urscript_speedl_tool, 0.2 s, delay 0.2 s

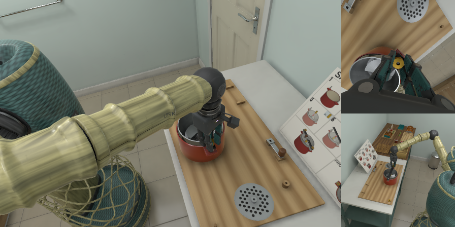R 37 571 411, 0 100 1, -75 1 -66, 24. Camera 747, -11 72 69, 99 16 0

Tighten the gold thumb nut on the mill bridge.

speedl(in_tool([-0.005, -0.002, 0.001, -0.01, 0.02, 2.08]), a=5)
rq_move(214)
